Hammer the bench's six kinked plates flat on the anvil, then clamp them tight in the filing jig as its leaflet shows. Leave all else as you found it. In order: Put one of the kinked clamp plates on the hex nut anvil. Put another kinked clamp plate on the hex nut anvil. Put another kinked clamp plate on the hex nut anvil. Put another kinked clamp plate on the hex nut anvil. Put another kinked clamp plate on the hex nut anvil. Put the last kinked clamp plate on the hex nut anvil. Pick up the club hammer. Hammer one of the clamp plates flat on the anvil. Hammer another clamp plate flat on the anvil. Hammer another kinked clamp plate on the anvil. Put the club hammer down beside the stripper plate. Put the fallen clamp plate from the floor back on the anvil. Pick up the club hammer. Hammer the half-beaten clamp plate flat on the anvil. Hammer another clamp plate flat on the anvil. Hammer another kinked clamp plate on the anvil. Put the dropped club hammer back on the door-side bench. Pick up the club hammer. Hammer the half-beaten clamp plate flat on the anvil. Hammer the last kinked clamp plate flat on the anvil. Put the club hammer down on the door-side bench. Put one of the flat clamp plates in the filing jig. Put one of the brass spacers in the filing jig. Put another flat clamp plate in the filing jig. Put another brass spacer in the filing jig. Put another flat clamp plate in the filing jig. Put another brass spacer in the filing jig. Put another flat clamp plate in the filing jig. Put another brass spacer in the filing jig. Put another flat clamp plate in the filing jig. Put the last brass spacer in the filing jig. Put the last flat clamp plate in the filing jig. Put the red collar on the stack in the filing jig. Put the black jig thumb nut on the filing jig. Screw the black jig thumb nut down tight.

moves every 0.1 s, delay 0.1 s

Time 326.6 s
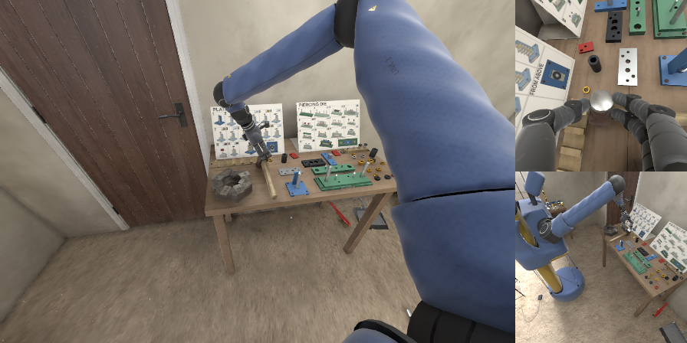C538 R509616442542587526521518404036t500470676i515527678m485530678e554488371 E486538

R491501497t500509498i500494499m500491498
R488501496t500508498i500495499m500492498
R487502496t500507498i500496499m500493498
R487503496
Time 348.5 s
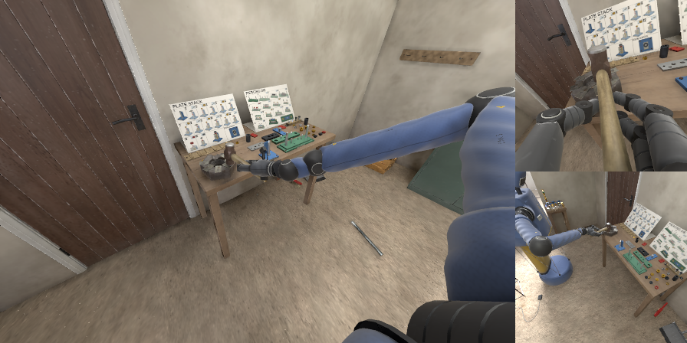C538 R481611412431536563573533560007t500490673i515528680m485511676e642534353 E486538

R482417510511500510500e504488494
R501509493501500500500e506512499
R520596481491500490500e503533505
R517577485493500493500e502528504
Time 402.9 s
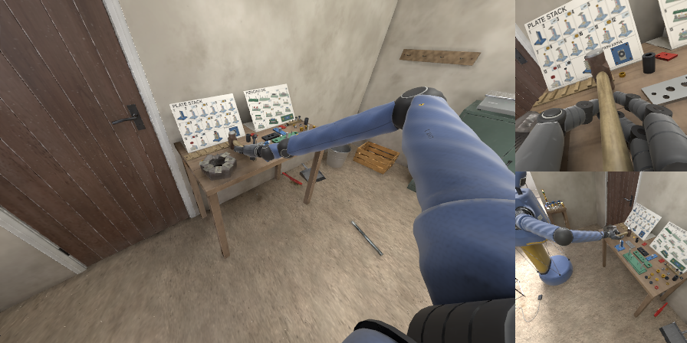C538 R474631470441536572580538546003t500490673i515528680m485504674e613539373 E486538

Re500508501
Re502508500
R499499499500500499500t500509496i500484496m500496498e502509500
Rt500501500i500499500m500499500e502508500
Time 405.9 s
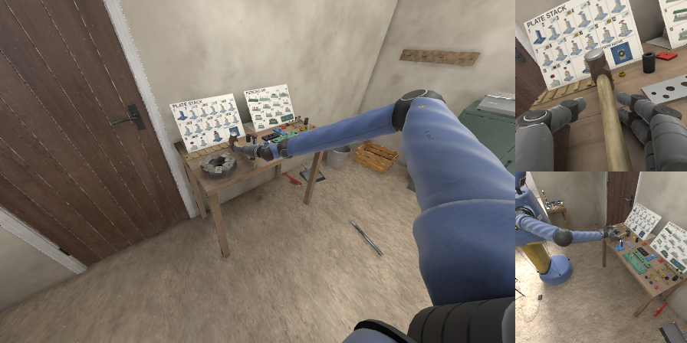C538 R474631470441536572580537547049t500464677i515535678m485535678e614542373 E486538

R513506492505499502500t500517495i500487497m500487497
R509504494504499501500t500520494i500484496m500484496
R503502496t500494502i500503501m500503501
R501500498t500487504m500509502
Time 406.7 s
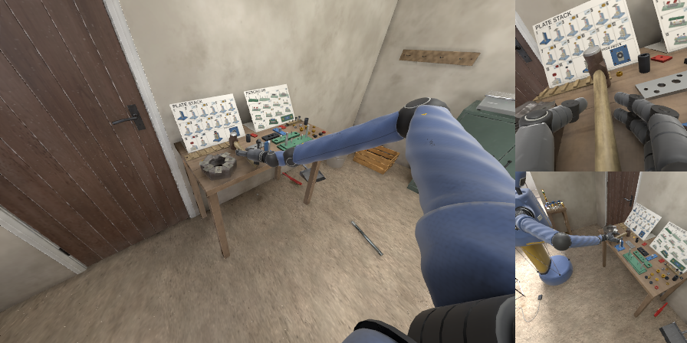C538 R479634468439530573579535551044t500465677i515532678m485533678e618546372 E486538

Ri500495500m500495500
Rt500505500m500495500
Rt500505500i500495500m500495500
Rt500505500i500495500m500495500
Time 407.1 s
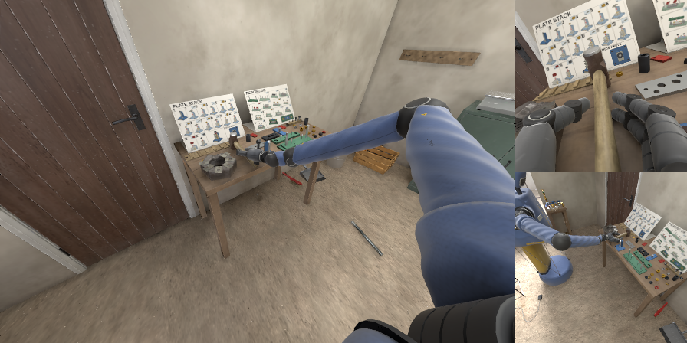C538 R479634468439530573579535551033t500471677i515527678m485528678e618546372 E486538

Rt500505500i500495500m500495500
Rt500505500i500495500m500495500
Rt500505500i500495500m500495500
Rt500505500i500495500m500495500
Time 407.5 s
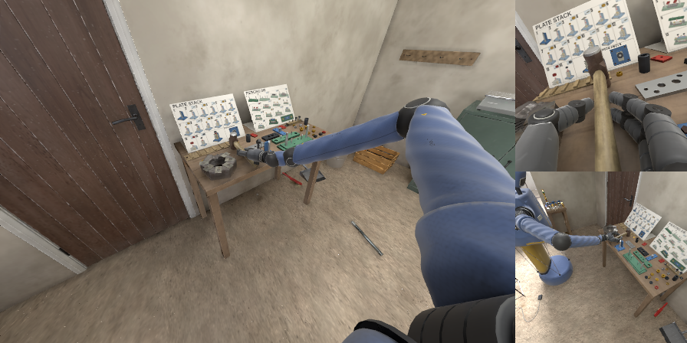C538 R478634468439530573579535551021t500477677i515521678m485522678e618546372 E486538

Rt500502500i500495500m500495500
Rt500502499i500499499m500498499
Rt500505498i500497498m500497498
Rt500508497i500495498m500495498
Rt500508497
hold
Ri500494498
Rm500495498
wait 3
R499500499
R499502499
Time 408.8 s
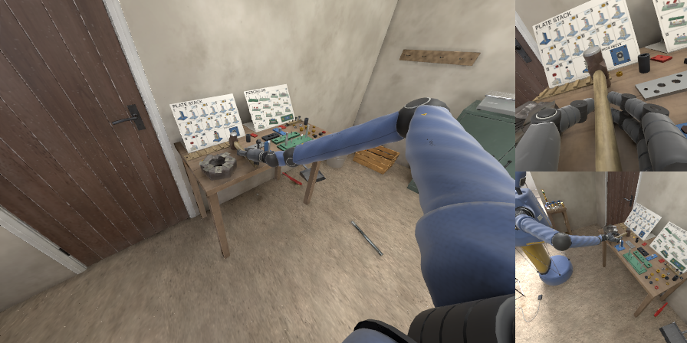C538 R478634468439530573579535551017t500480676i515519678m485520678e618546372 E486538

hold
hold
hold
R500502498
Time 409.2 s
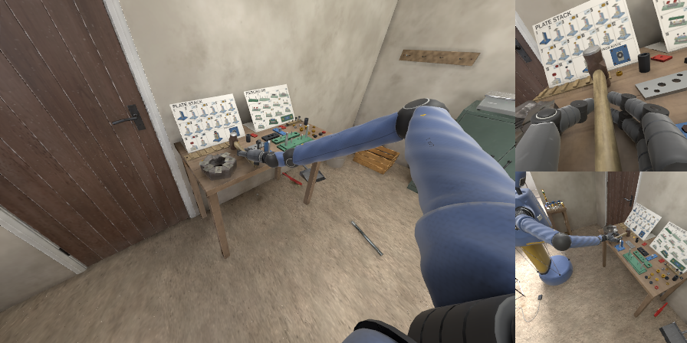C538 R478634468439530573579535551016t500480676i515519677m485518677e618546372 E486538

R500503498
hold
R499501499
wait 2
Rt500509497i500492498m500497499
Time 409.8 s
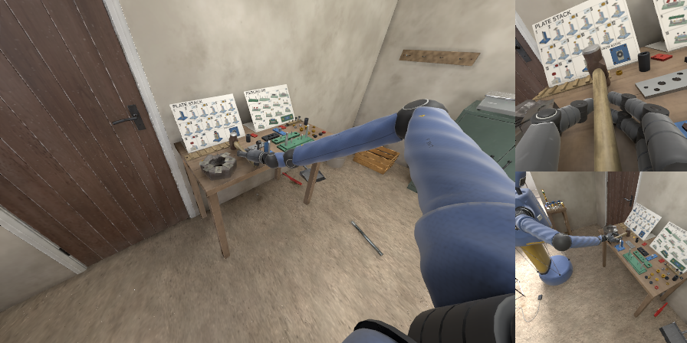C538 R478635468439530573579535551015t500480676i515519678m485516676e618547372 E486538

Rt500517493i500486495m500491497
Rt500524489i500480492m500485494
Rt500524489i500479492
Rt500524489i500478492
Ri500478491
R500498499
R500484499e503490498
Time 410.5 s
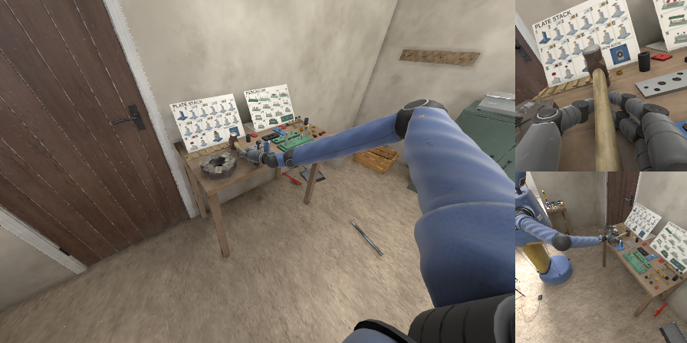C538 R478635468439530573579535551011t500482675i515519677m485513675e618547372 E486538

R500466499499499501500e507480495
R499446498500498501500e512472491
R498431496501497502500t500522489i500477491m500486494e515468488
R496427485502496503500
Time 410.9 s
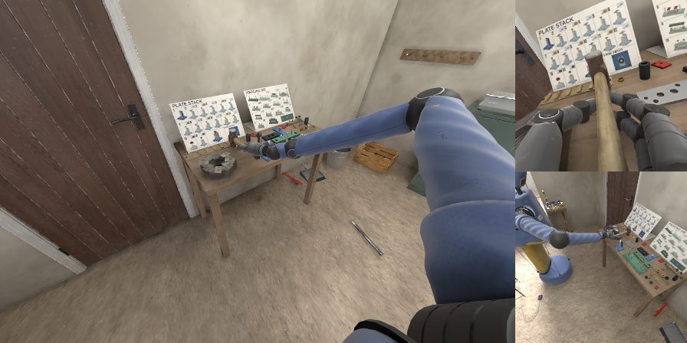C538 R479619467438533571578536551011t500484675i515522678m485514676e622535368 E486538

R494435473503495503500
R491452458503495504500
R488469447503496504500e517496488
R487479442503496504500e515500490
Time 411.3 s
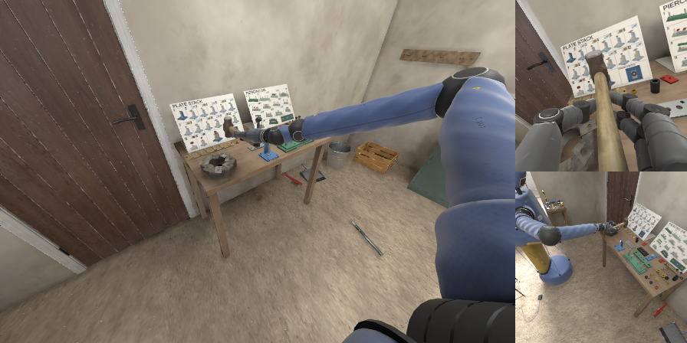C538 R476601451433533567574538555011t500485675i515522678m485514676e629525361 E486538

R486480440503495504500e513503491
R486482439503495504500e513506492
R487483440503496505500e512507493
R487484444503497505500e507508496
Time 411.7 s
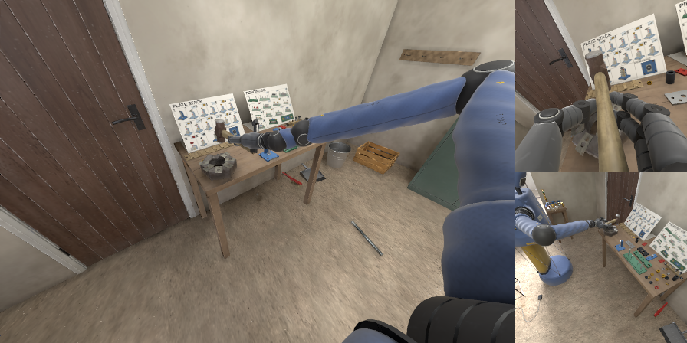C538 R471595426429533563571540559011t500485675i515522678m485514676e634522358 E486538

R488484451503497504500e508507496
R490487460e505508498
R492489468e504509499
R495491482e504511500
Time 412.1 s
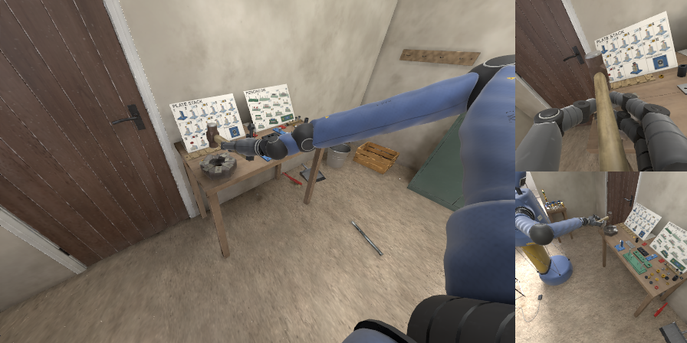C538 R468592410428532561569540560011t500485675i515522678m485514676e634520357 E486538

R497493493e505513500
Re506515500
R498495498504499505500
R498495498505499505500
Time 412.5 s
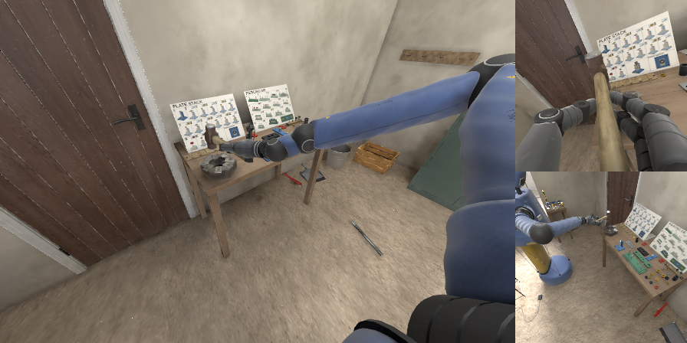C538 R467591408427531561568541561011t500485675i515522679m485514676e634521357 E486538

hold
hold
R498496498504499504500
hold
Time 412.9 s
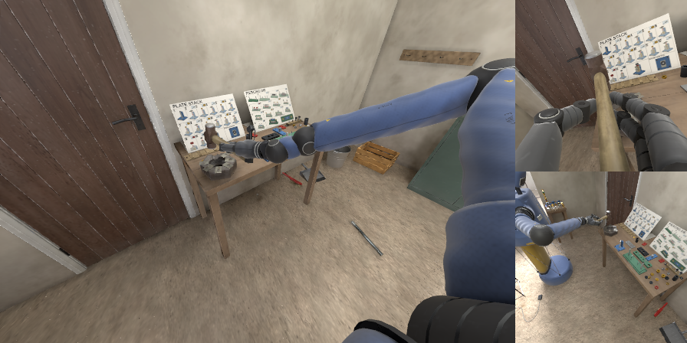C538 R467591408427530561568541562011t500485675i515522679m485514676e635522357 E486538

R497496495505501504500
R495495490507504504500e490505508
R501533482503505499500e488515513
R515597474494503490500e490539516
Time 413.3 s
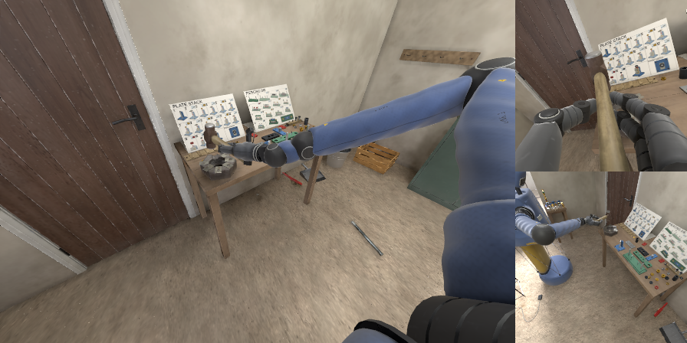C538 R467595406430529565571538559011t500485675i515522679m485514676e631521360 E486538

R514580481494501493500
R493463506506500507500e510502496
R481400517512500513500e511478489
R483420510511500510500e509487492
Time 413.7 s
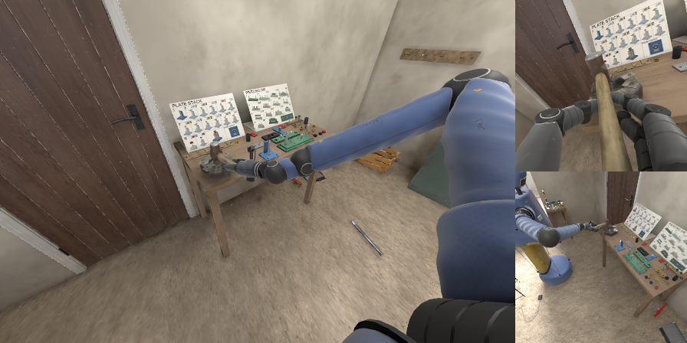C538 R467597405430529566571539559010t500487674i515525679m485515676e630522360 E486538

R501511492502500500500e506520501
R519596481491500491500e502541510
R515577485493500493500
R491460506507500507500e509503496
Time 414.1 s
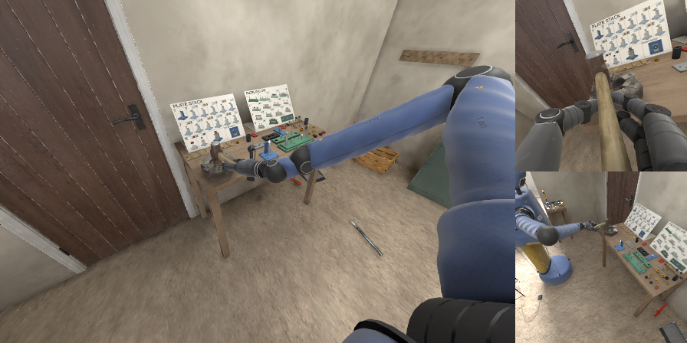C538 R471616401433538563574537556008t500487674i515524679m485512676e629529363 E486538

R479399516513500513500m500489495e511479489
R483418510511500510500e509484492
R501510492501499500500e507517501
R519595482491499490500e501541510
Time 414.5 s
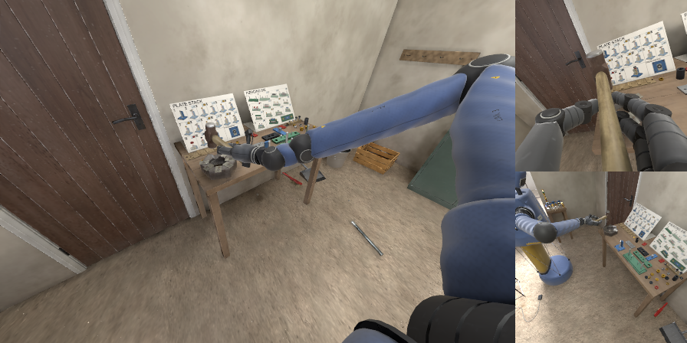C538 R468601404431532565572538558008t500488674i515525679m485512676e631522361 E486538

R516578486493500493500e502536508
R492462505507500507500e508503496
R479398515513500513500e510478489
R482417509511500510500i500470489m500485494e508483492
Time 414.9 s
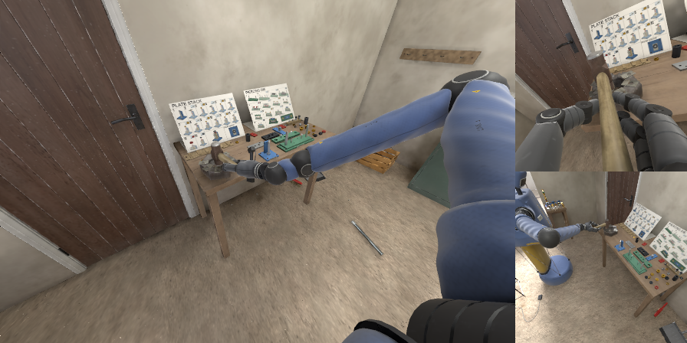C538 R467597405430529566571539558008t500489673i515527680m485513676e630522360 E486538

R494472499506500504500e508506497
Re508515500
Re507513500
Re506513501
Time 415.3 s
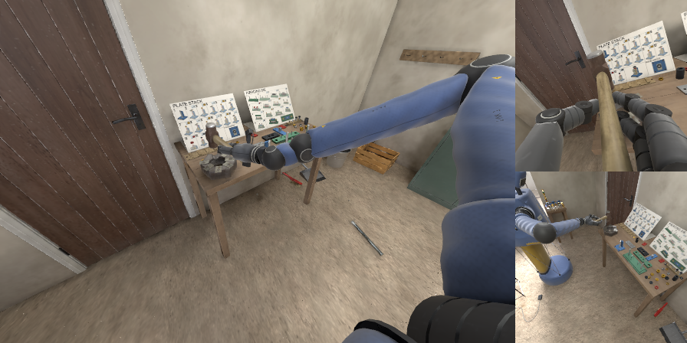C538 R467591406430527566571539559008t500489673i515527680m485513676e630520359 E486538

Re506514501
Re507514500
Re507515500
R497494498e506514502
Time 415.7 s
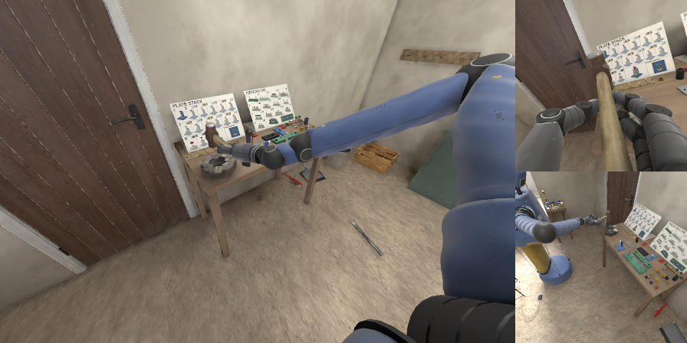C538 R467591406430527566571539559008t500489673i515527680m485513676e630520360 E486538

R496493498e505513502
R496493498505499503500e505514502
Re506515501
Re507516501
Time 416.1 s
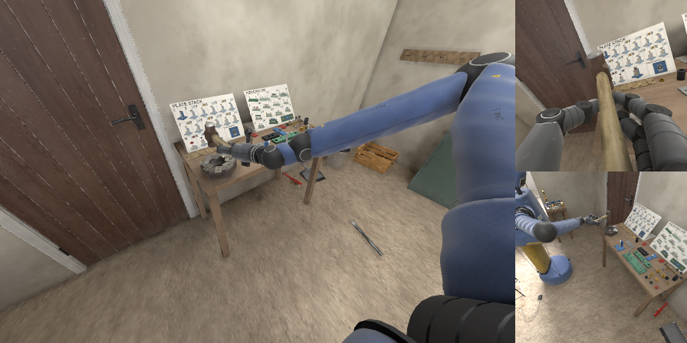C538 R466590406430526566570538560008t500489673i515527680m485513676e630519360 E486538

Re507516501
hold
hold
R498496495501499505500e506509499
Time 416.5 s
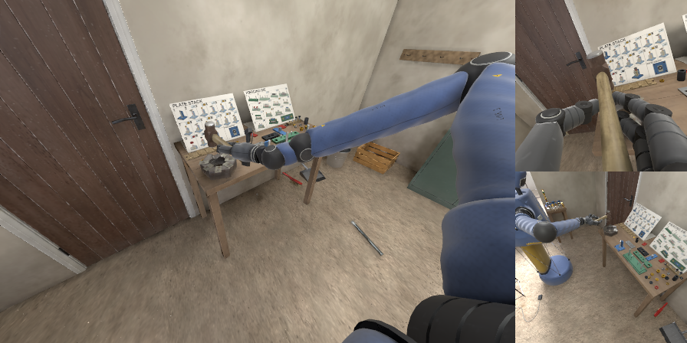C538 R466590406430526566570538560008t500489673i515527680m485513676e630519360 E486538

R499500493499497507500e513520498
R503517490498498504500e517536500
R508537489498499499500e514540503
R510549488497500496500
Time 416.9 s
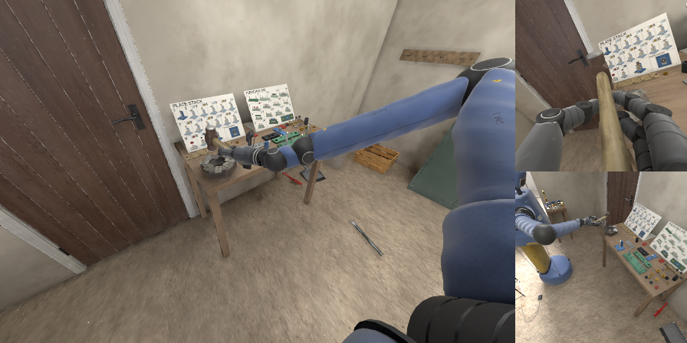C538 R468599403428530563569543558008t500489673i515527680m485513676e632525360 E486538

R509549488497500496500
R509547487497500497500
R510547486497499496500e504525503
R499496498503499502500
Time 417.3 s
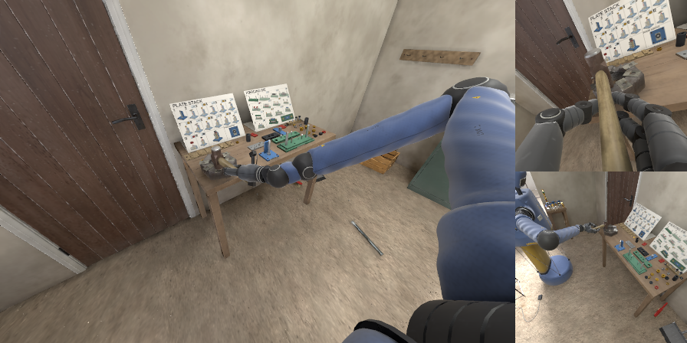C538 R472619398431539560572542555007t500488673i515526680m485510676e632533362 E486538

R480415517511500511500t500519491m500490495
R476392521513500513500i500470489m500495498
R485425511510500510500m500490495
R506523490500499499500e503508501
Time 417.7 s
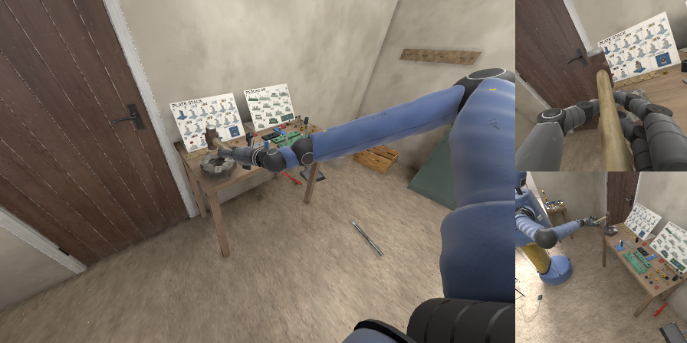C538 R466591404427525564567543560004t500491673i515528680m485507675e634526359 E486538

R523602478491500490500
R515569484494500494500m500492496e503526505
R489452508508500508500e506496495
R477398518513500512500e505473492
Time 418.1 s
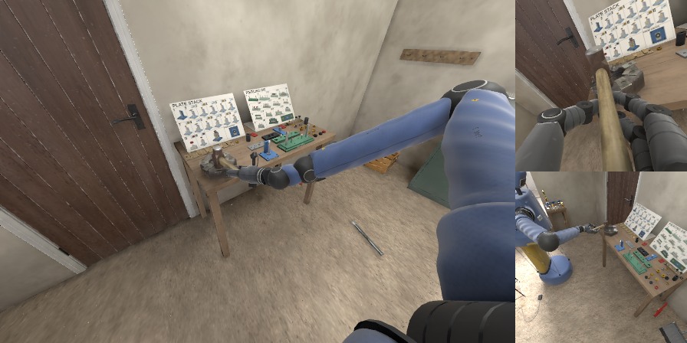C538 R469607401429533562570544557005t500492673i515530681m485508675e632528360 E486538

R483425509e506487495
R504521490500499499500e507518502
R522601479491500490500
R515570486495500494500
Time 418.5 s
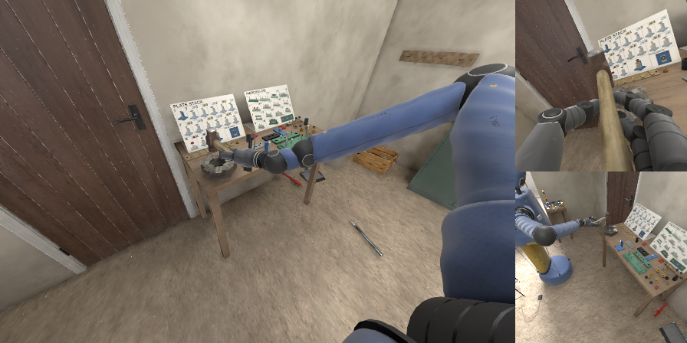C538 R472618399431539560572542555003t500491673i515528680m485506674e633530361 E486538

R488448509508500508500
R478397518513500513500
R483422510
R504521490501499499500e501507501
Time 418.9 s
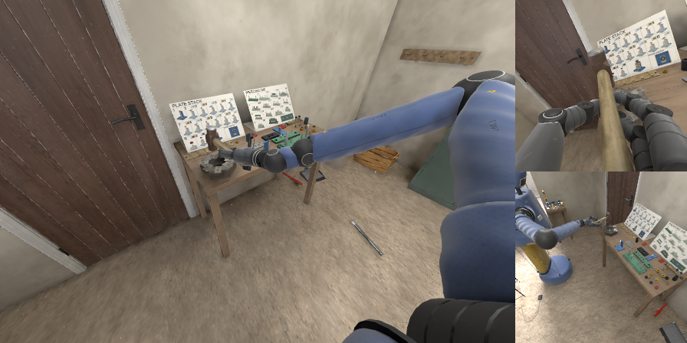C538 R466592404427526564568544559004t500492673i515529681m485506674e634527359 E486538

R522600479491500490500
R515567486495500494500
R489448509508500508500
R478397518513500513500t500517491i500466488m500493497e504470493
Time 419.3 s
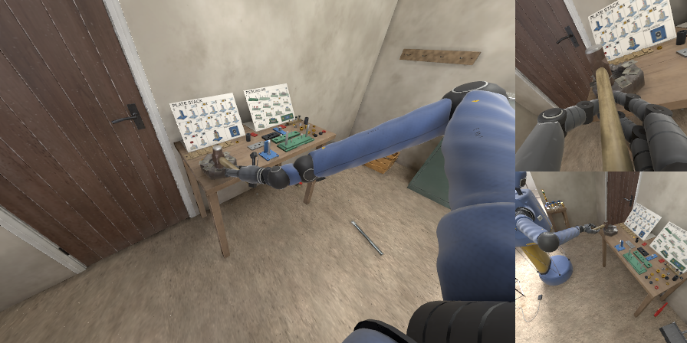C538 R468601402428531562569544558004t500492673i515530681m485507674e633532359 E486538

R482422510e503477495
R493476499506500504500e505502499
Re507514500
Re506511500
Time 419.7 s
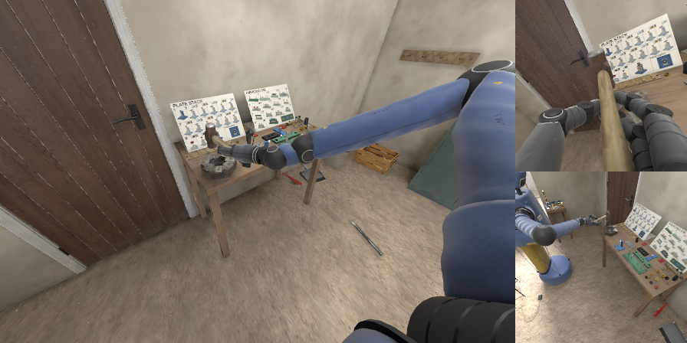C538 R466591405427526564568544559003t500492673i515530681m485506674e633523359 E486538

Re506512499
R497493496e506513501
Re507514500
Re507514500
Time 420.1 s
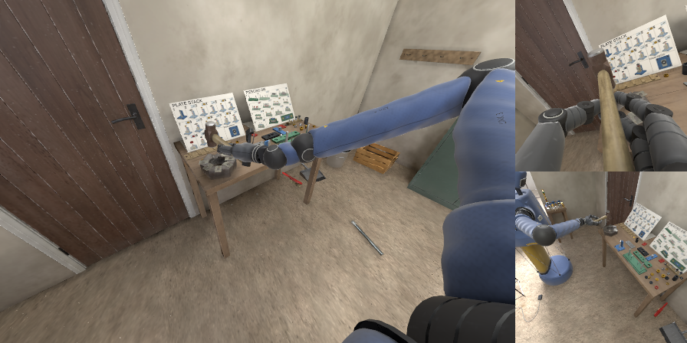C538 R466590404427526564568544559003t500492673i515530681m485506674e633522359 E486538

R500496509e508514500
R502497524504501502500e507513500
R504499541503502501500e503512502
R506500552503503501500e502510503
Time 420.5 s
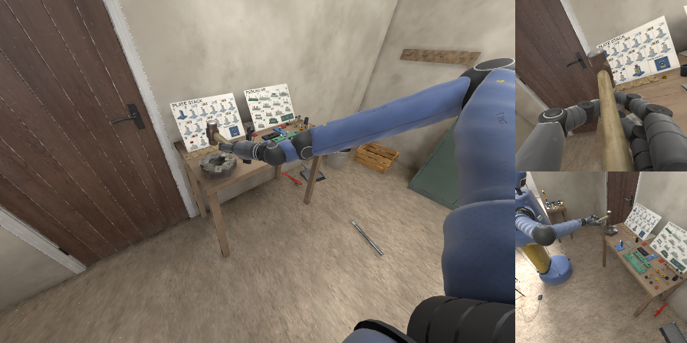C538 R467591414428527564569543558003t500492673i515530681m485506674e632522359 E486538

R507501557503504501500e498508505
R508502557503504500500e494508506
R507500558503505499500e491507508
R507500557503505499500e490507509
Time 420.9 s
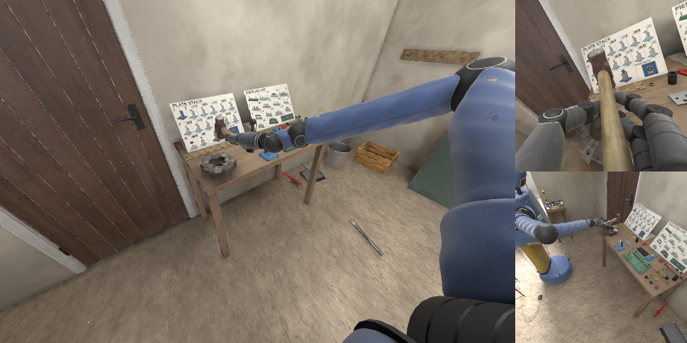C538 R471594438433531567573542554003t500492673i515530681m485506674e629521361 E486538

R507502558503505500500e487509511
R508504558503504500500e485511512
R507516550504504501500e484519514
R505532537504503501500e485527515
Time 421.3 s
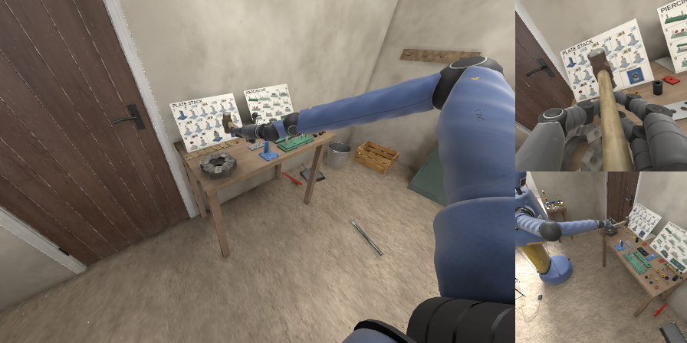C538 R474599463437534570577540549003t500492673i515530681m485506674e622523365 E486538

R503545521e489535514
R501548509e490539513
R500543500e494537510
R500535497e495533508
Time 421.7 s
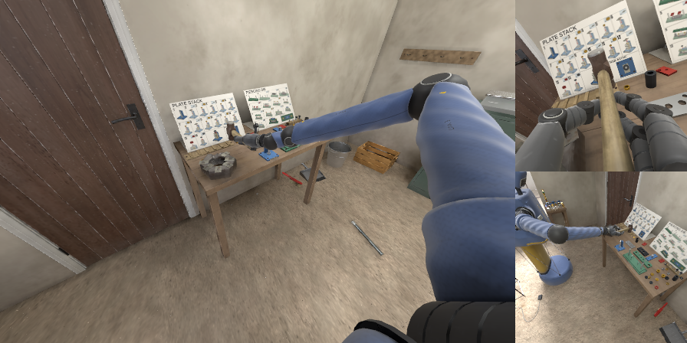C538 R475622468439535571578540548003t500492673i515530681m485506675e617533370 E486538

R499526497e497527506
R499518498e496523505
R499507499e498517503
R499500498e501512501
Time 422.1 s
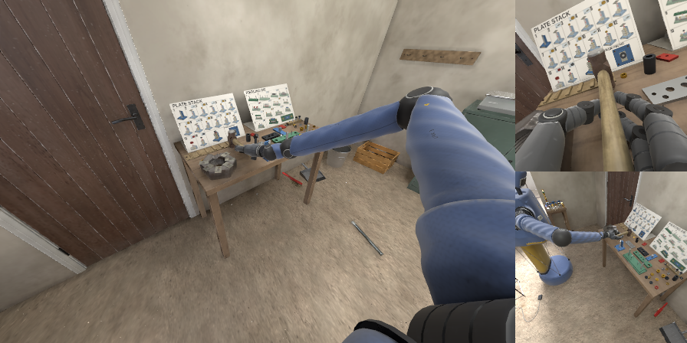C538 R475630468439535571578540548003t500492673i515530681m485506675e615539372 E486538

Re500510501
R499495498505500502500e500510501
Re501510501
Re501510501
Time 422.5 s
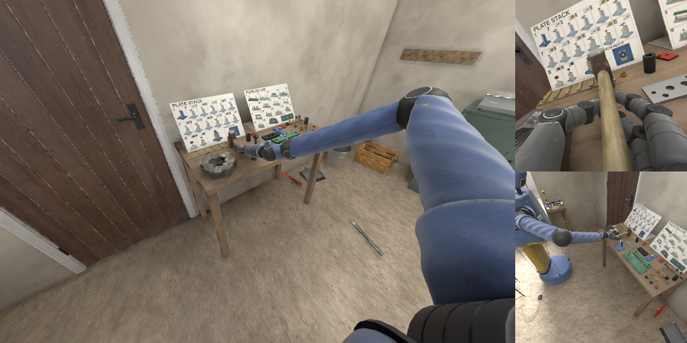C538 R475630468439534571578539548003t500492673i515530681m485506675e615539372 E486538

Re500509501
Re500510501
Ri500470490e503511500
R498497499501500500500t500508496i500483496m500496498e503509500
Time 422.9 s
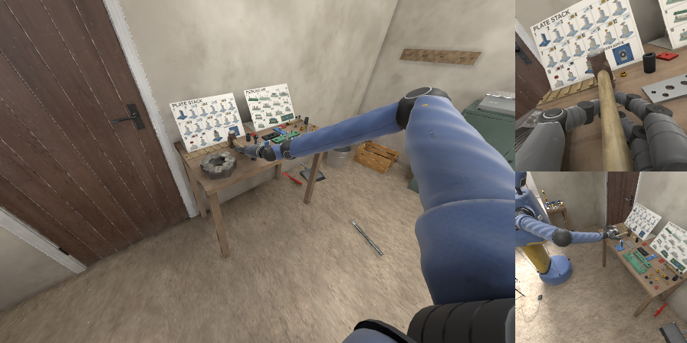C538 R475630468439534571578539548003t500492673i515530681m485506675e615539372 E486538

Rt500499500i500499500m500500501
Rt500498500i500501500m500502500
Rt500497500i500502500m500503500
Rt500496500i500502499m500503499
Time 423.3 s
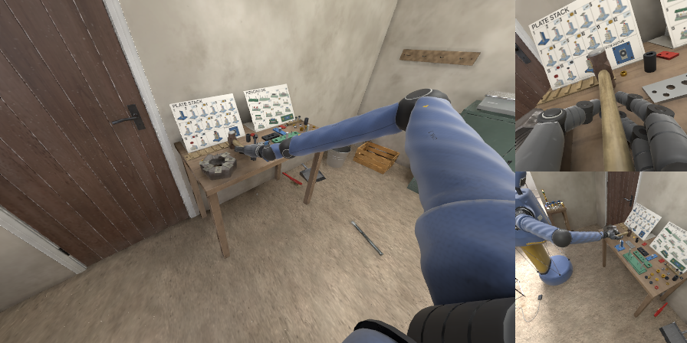C538 R474630468439536571579539548008t500490673i515534682m485508675e615540372 E486538

Rt500488502i500504498m500514501
R501498500502500501500t500478503i500510497m500523502
Rt500479503i500509497m500528502
Rt500485502i500503499m500528501
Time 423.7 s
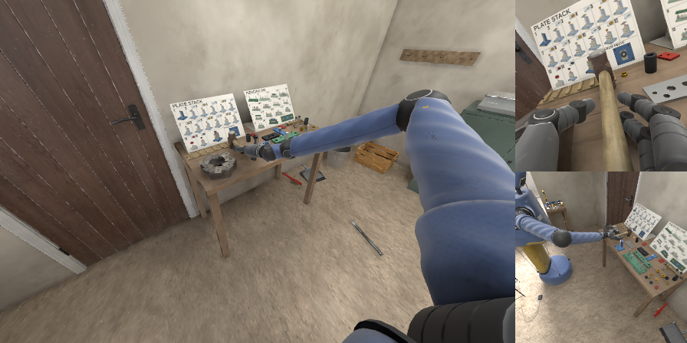C538 R475630469438535571578539548041t500471676i515541679m485529677e616541372 E486538

Ri500496500m500514501
Ri500493500m500500501
Rt500498500m500493501
hold
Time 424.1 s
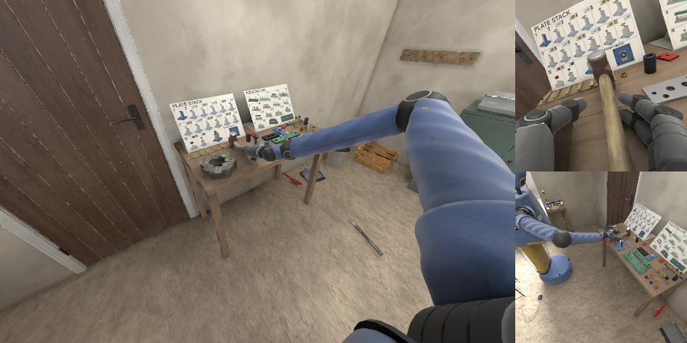C538 R475630469439534571578539549051t500464677i515537679m485540678e616541372 E486538

Rm500495500
hold
Rm500496499
hold
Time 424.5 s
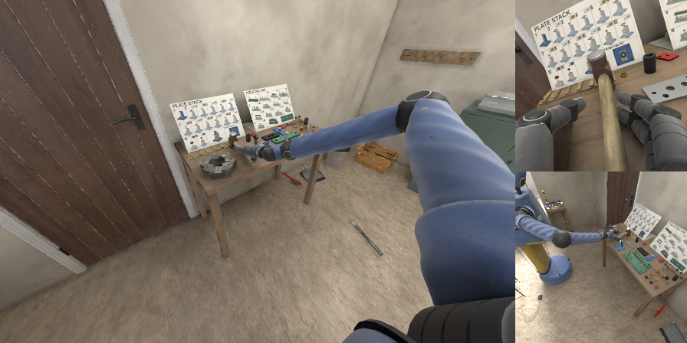C538 R475630469439534571578539549050t500463677i515536678m485536678e616542372 E486538

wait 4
R499498499
hold
hold
hold
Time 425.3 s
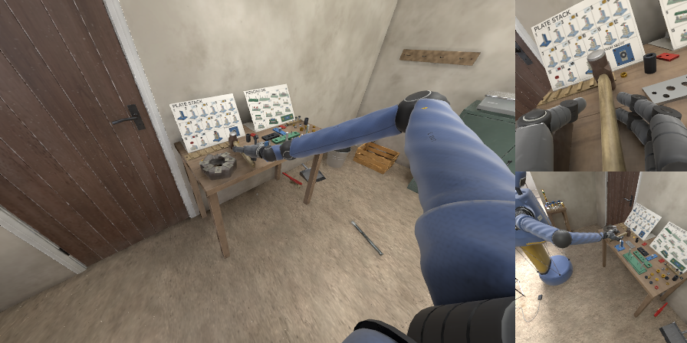C538 R475630469439534571578539549050t500463677i515536678m485535678e616542372 E486538

hold
Rm500499500
R500499499
R501500500
Rm500501500
Rm500501500
hold
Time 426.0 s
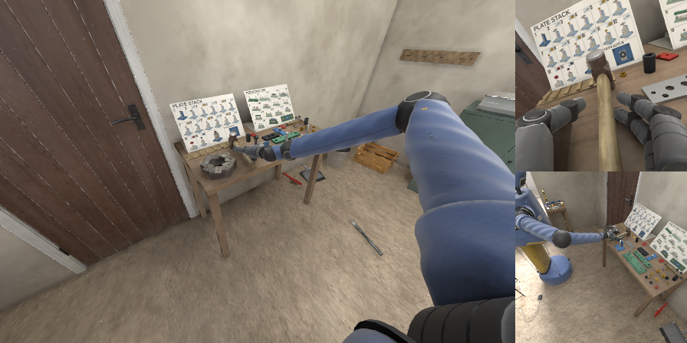C538 R475631469439534571578539549050t500463677i515536678m485535678e616542372 E486538

hold
R501505499504504499500t500502500i500498500m500499500
R502510499506507499500t500509498i500492498m500493499
R501510498505506499500t500504499i500497499m500498500
Rt500511497i500491498m500491498
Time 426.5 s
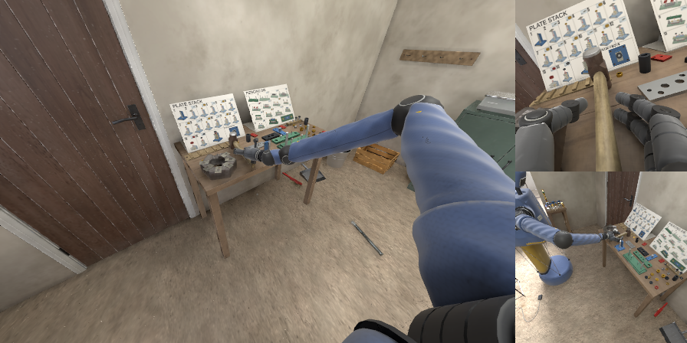C538 R476634469444531577582536546040t500469675i515531677m485531677e614545373 E486538

Rt500497501i500502501m500501501
R499498499i500502501
Rt500500502i500498501m500498501
Rm500495500
